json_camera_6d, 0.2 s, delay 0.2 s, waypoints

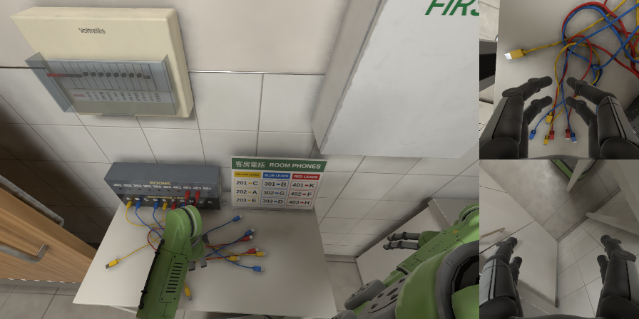R 535 306 633, 0 66 75, -72 -52 46, 126, tips 18 -74 147, 18 74 147, -18 74 147, -18 -74 147. L -144 328 709, -1 67 75, -26 -72 64, 21, tips 19 18 147, 18 -19 147, -18 -19 146, -18 19 147. Base. Camera 1658, 0 -66 -75
{"right": {"position": [0.535, 0.306, 0.633], "rotation": [-0.695, 0.539, -0.476, -0.719, -0.522, 0.459], "gripper": 0.126, "thumb": [0.018, -0.074, 0.147], "index": [0.018, 0.074, 0.147], "middle": [-0.018, 0.074, 0.147], "ring": [-0.018, -0.074, 0.147]}, "left": {"position": [-0.144, 0.328, 0.709], "rotation": [-0.965, 0.189, -0.183, -0.263, -0.722, 0.640], "gripper": 0.021, "thumb": [0.019, 0.018, 0.147], "index": [0.018, -0.019, 0.147], "middle": [-0.018, -0.019, 0.146], "ring": [-0.018, 0.019, 0.147]}, "base": [0.000, 0.000, 0.000]}

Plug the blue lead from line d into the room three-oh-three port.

{"right": {"position": [0.535, 0.306, 0.634], "rotation": [-0.690, 0.541, -0.480, -0.723, -0.519, 0.455], "gripper": 0.126, "thumb": [0.018, -0.074, 0.147], "index": [0.018, 0.074, 0.147], "middle": [-0.018, 0.074, 0.147], "ring": [-0.018, -0.074, 0.147]}, "left": {"position": [-0.069, 0.340, 0.708], "rotation": [-1.000, 0.006, -0.001, -0.005, -0.747, 0.664], "gripper": 0.022, "thumb": [0.019, 0.018, 0.146], "index": [0.018, -0.019, 0.146], "middle": [-0.018, -0.019, 0.147], "ring": [-0.018, 0.019, 0.147]}, "base": [0.000, 0.000, 0.000]}
